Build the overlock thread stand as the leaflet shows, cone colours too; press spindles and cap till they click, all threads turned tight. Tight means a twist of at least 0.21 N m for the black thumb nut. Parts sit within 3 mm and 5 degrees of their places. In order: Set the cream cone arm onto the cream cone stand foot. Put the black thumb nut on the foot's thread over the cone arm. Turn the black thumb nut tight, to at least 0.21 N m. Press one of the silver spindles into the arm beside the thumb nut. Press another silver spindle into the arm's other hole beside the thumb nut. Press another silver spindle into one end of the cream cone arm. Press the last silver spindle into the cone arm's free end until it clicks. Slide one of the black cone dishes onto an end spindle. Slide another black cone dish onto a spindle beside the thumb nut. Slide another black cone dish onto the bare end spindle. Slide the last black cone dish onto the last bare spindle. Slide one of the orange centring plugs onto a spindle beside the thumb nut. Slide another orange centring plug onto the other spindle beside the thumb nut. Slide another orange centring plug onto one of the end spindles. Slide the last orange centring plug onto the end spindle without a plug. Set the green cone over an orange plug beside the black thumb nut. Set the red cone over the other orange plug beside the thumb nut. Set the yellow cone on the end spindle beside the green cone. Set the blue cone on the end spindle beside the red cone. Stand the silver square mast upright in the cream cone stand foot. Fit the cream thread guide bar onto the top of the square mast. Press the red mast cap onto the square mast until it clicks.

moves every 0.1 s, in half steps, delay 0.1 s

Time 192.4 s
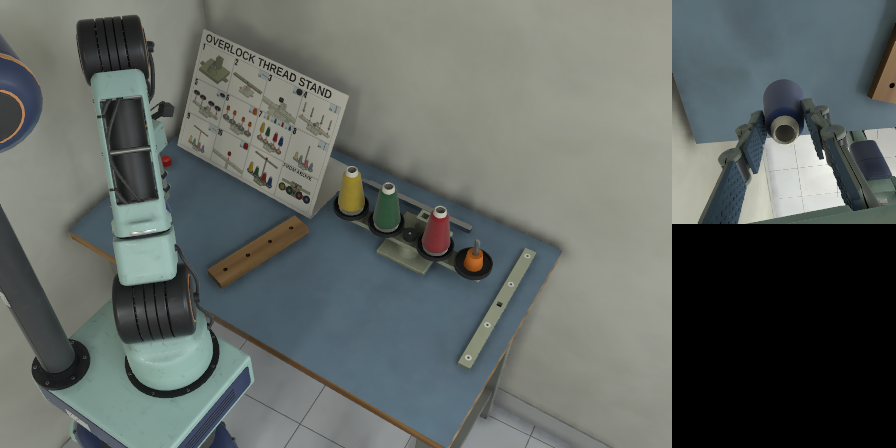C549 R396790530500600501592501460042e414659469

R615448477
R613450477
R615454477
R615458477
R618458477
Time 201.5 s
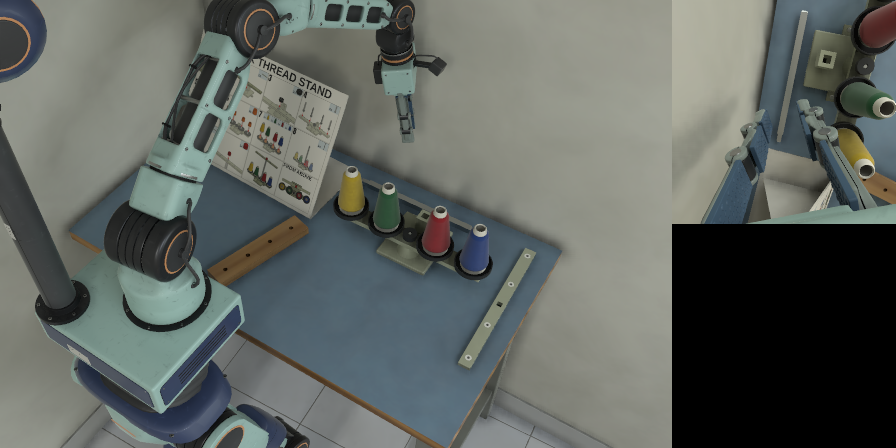C549 R526776558519598495474500403032e450677508

R497590503496550493500
R500614503497538494500
R500622503499524496500
R500614500500512497500
R499586499501504499500
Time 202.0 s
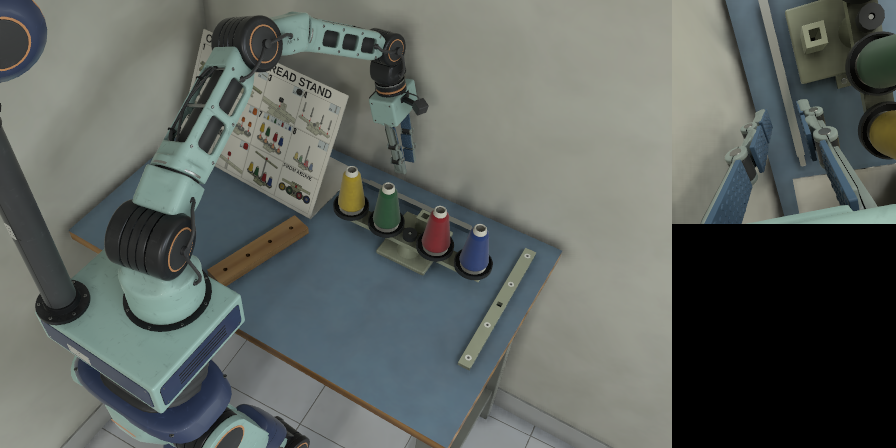C549 R525804559520597486446500416032e451696518

R500556500
R500526500
R500508500500500500500
hold
hold
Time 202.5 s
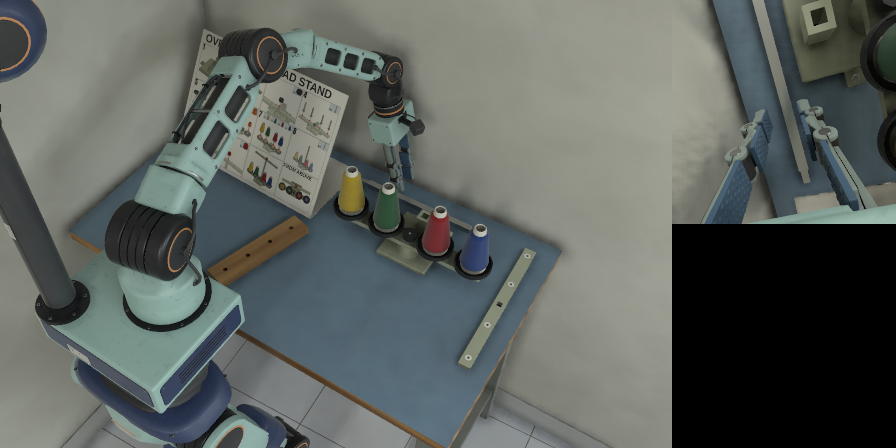C549 R525812559520597487445500416032e452700520

R501518499
R502538496
R503550494
R502552496
R501542499
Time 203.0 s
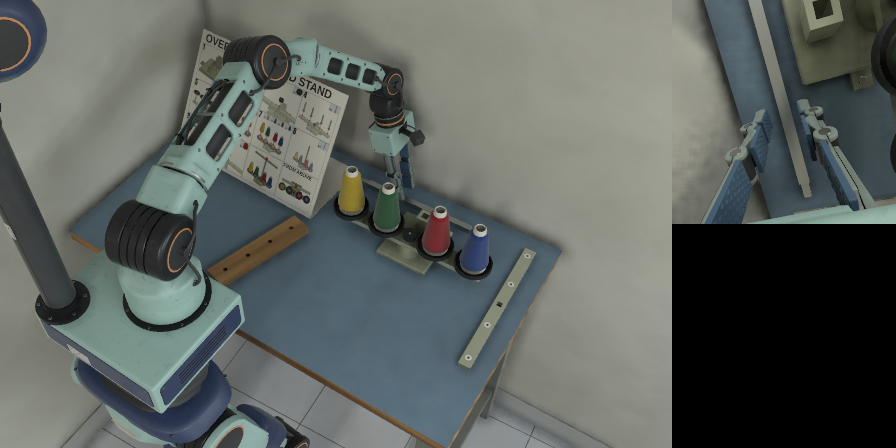C549 R526821558520597486445500416032e454706521

R500530500
R500514500
hold
hold
R500500500500500500468
